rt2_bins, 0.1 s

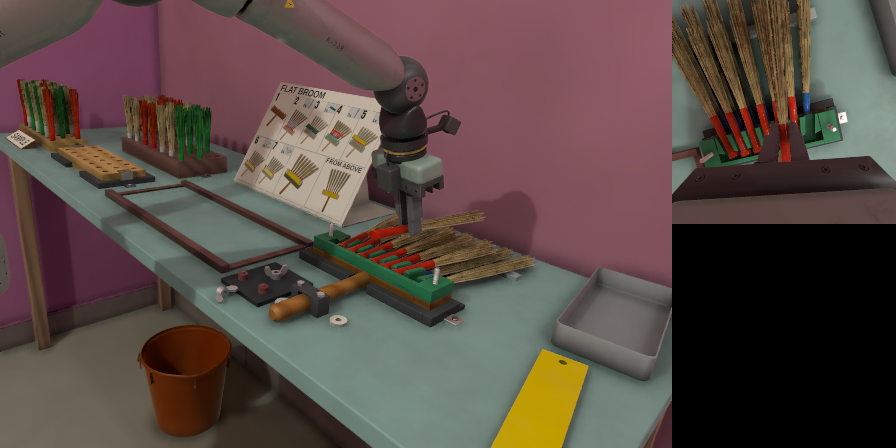R 732 204 110, 22 12 -97, 48 -88 0, 12. Camera 513 -521 373, 13 93 -34, 99 -11 8

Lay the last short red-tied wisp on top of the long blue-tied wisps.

0 143 123 121 128 128 124 254
